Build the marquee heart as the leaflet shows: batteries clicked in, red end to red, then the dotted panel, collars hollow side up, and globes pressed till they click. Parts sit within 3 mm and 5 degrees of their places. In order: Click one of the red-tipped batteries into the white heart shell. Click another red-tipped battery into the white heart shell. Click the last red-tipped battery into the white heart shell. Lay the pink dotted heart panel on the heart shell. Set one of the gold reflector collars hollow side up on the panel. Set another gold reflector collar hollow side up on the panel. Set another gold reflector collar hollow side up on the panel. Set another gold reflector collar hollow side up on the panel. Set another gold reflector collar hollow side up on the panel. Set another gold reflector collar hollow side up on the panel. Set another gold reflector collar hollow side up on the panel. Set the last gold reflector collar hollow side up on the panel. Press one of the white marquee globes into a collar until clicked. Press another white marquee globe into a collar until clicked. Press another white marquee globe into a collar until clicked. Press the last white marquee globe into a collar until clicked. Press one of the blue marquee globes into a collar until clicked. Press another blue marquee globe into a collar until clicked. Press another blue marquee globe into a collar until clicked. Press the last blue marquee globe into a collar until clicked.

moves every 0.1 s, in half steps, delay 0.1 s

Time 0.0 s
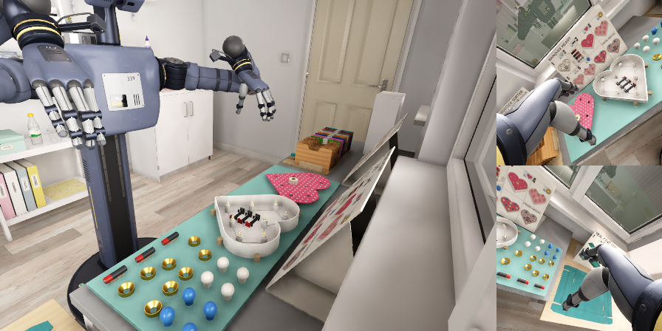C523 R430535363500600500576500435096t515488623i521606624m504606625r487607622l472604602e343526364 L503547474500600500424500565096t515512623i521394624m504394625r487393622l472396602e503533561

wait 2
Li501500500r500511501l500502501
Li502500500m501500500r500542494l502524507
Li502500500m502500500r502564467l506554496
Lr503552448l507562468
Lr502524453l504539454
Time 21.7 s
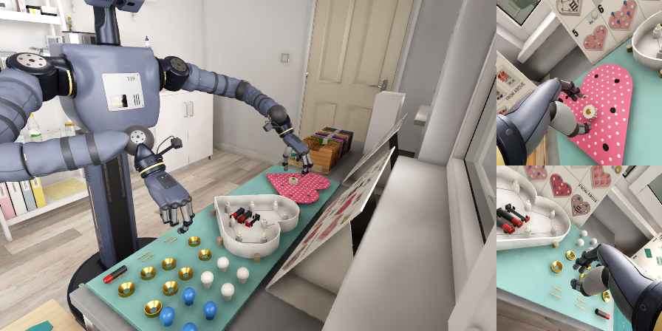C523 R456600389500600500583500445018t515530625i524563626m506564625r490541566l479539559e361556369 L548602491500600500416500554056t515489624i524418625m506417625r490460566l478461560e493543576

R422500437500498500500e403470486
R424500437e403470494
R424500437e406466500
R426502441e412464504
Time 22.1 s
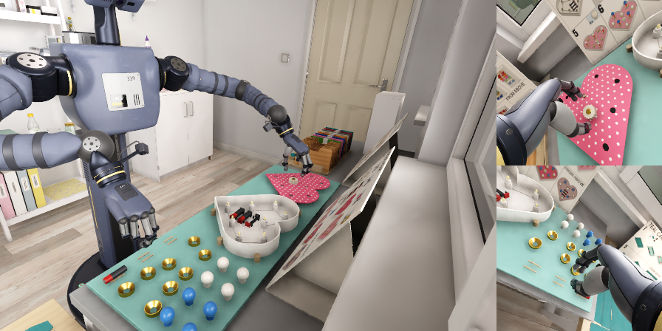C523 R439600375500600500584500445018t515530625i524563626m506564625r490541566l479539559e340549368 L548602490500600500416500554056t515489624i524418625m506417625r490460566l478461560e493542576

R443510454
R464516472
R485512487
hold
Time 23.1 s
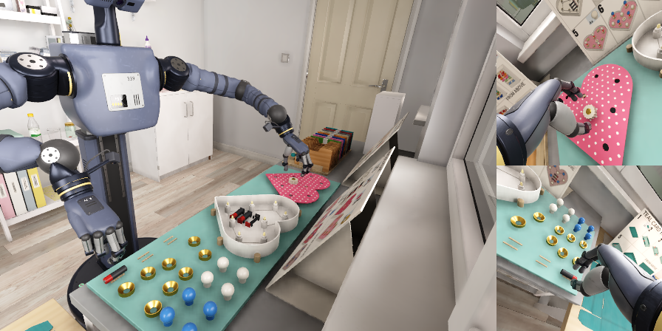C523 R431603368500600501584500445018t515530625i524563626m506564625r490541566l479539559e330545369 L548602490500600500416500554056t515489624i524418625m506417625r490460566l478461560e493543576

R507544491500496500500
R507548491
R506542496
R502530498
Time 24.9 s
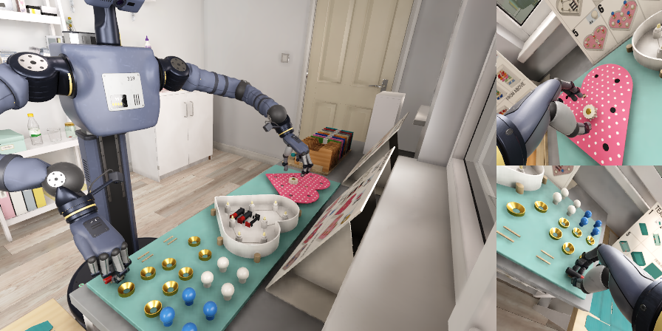C523 R432614366500600500585500447010t515535625i524560626m507560625r490541566l479539559e332550370 L548602491500600500416500554056t515489624i524418625m506417625r490460566l478461560e493543576

R500474502m499496498r500500497l500501498
R502456502t501509497m499495498l500501498
R517448513t501511496i499494498r499501498
R542446529498500498500
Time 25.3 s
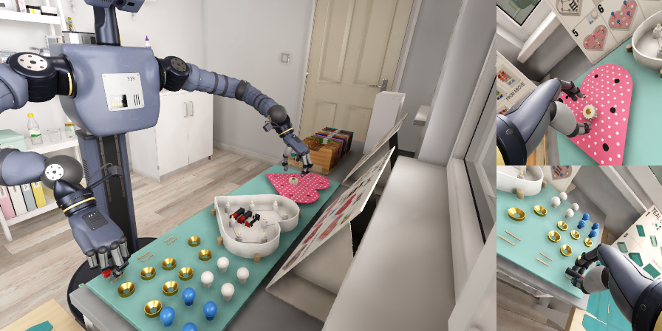C523 R433608366500600500585500447009t515535625i524559626m506560625r490541562l478540556e333548369 L548602490500600500416500554056t515489624i524418625m506417625r490460566l478461560e493543576

R563456546t501513496i498492498m500494498r500501498l501500498e563506488
R574478555t502514496r500500498e582520493
R580496559500500498500t502515495i498491497m500493497r500500498e590534502
R580502559498500496500t502516495m499493497r500501498l500501498e593532508
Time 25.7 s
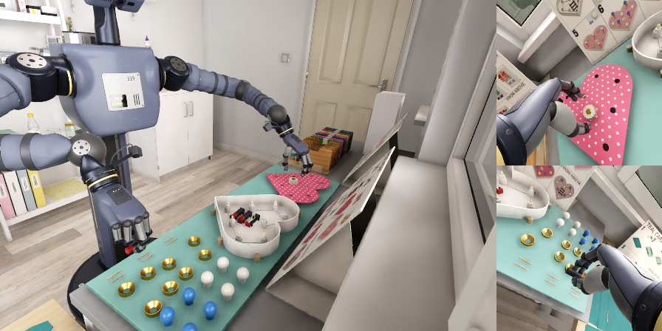C523 R449601379501600500585499447009t515535624i524559626m507560625r490541560l479540554e349553368 L548602491500600500416500554056t515489624i524418625m506417625r490460566l478461560e493543576

R580500559t502517494i498490497m499492497r500501498e593526512
R580498561498500498500t502519493m499492496e595524518
R580500563498500498500e594520524
R580500561498500496500t503521492i498489496m500491496r500501499l500500499e592516530
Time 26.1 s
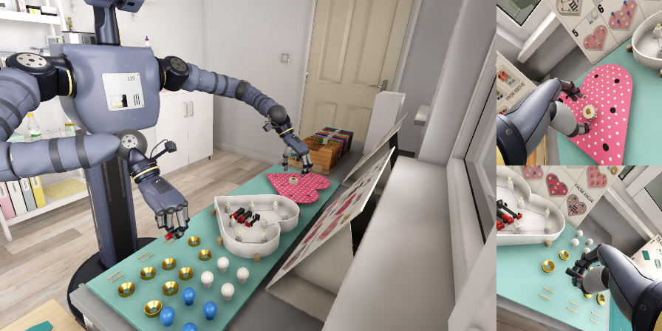C523 R464601390503600498585497447008t515535624i523559626m506559625r490542558l478541553e370558372 L548602490500600500416500554056t515489624i524418625m506417625r490460566l478461560e493543576

R580498559e588514534
R580500559498500496500e589512540
R580500561e585508545
R580498561r500500499l500501499e583502549
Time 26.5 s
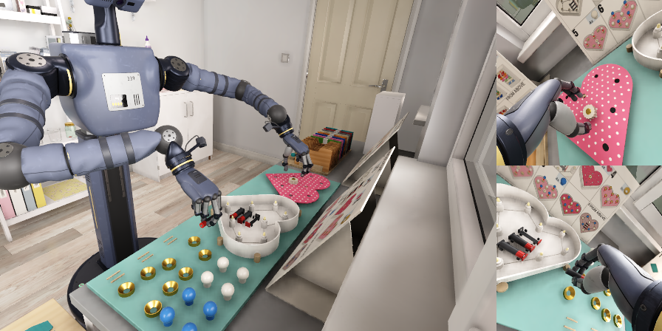C523 R482601404505600497585494447008t515536624i523558626m507559625r490543557l478541552e390560381 L548602490500600500416500554056t515489624i524418625m506417625r490460566l478461560e493543576

R580498561498500496500e582500555
R580500561e576498559
R572504555e566496558
R559508544498500496500e551498551
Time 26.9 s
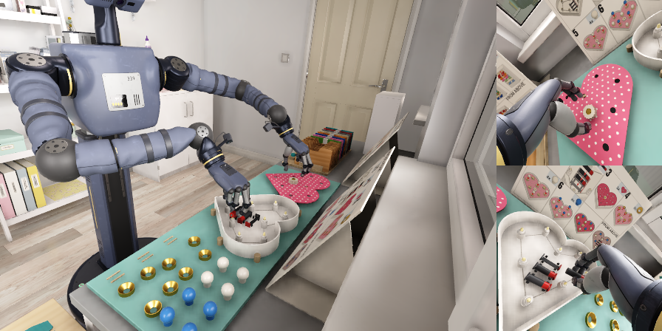C523 R502601418506600496584493447008t515536624i523558626m507559625r490543556l478542551e407559393 L548602491500600500416500554056t515489624i524418625m506417625r490460566l478461560e493543576

R542514529e533502538
R521518517500500496500
R509516507
hold
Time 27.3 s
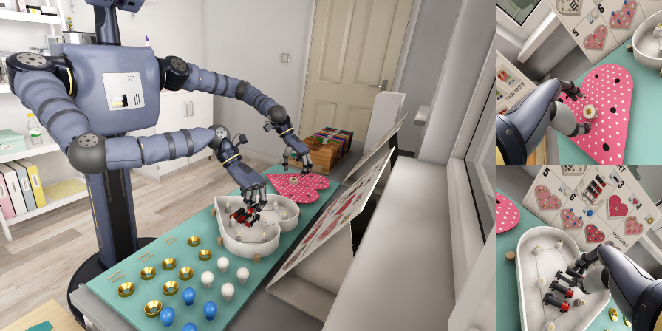C523 R508604423508600495584490447008t515536624i523558626m507559625r490543556l478542551e411560399 L548602491500600500416500554056t515489624i524418625m506417625r490460566l478461560e493543576

hold
hold
hold
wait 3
R500520500500508500500
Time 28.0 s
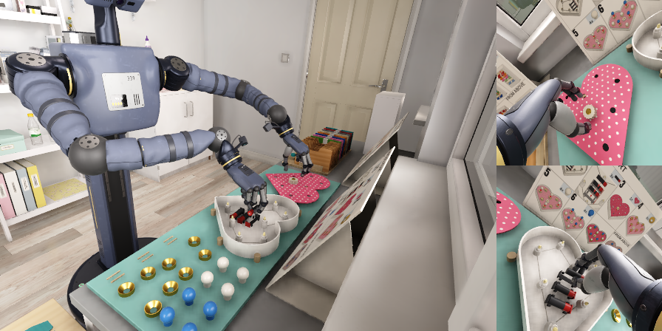C523 R508604423508600495584490447008t515536624i523558626m507559625r490543556l478542551e411560399 L548602491500600500416500554056t515489624i524418625m506417625r490460566l478461560e493543576

R498536500500514500500
R498536502
R500526500
R500524500
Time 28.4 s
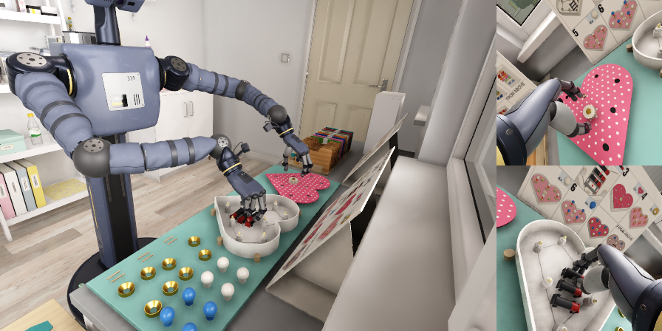C523 R508612423508600495581490442008t514536624i523558626m507559625r490543556l478542551e411564402 L548602491500600500416500554056t515489624i524418625m506417625r490460566l478461560e493543576

R498526500
R498534500
R500536500m499490495
R498536498500502502500
